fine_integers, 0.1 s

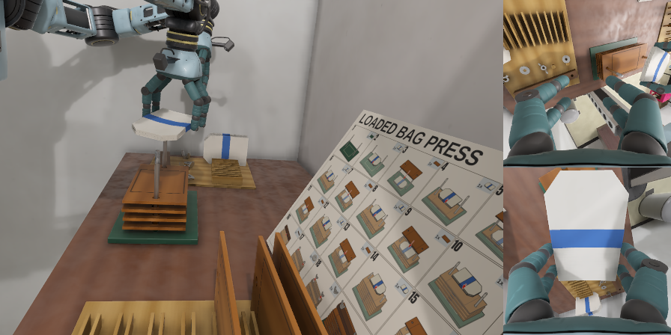R 428 127 212, -7 9 -99, -94 32 9, 88, tips 19 -52 132, 19 52 131, -19 52 132, -19 -52 132. L 448 359 265, -4 -37 -93, -9 -92 38, 50, tips 19 33 131, 19 -33 131, -19 -33 131, -19 33 131. Base. Camera 517 -639 333, 10 96 -27, 99 -7 10
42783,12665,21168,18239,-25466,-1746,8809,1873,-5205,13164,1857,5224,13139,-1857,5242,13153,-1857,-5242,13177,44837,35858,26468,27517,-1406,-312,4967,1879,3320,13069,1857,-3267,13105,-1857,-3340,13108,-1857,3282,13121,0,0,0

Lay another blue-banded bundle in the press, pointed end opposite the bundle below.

41119,13357,17293,20838,-23463,-843,7313,1873,-4651,13233,1857,4438,13216,-1857,4532,13227,-1857,-4564,13253,44852,35819,26465,27517,-1404,-314,5014,1879,3344,13051,1857,-3358,13091,-1857,-3334,13114,-1857,3347,13124,2,-3,2
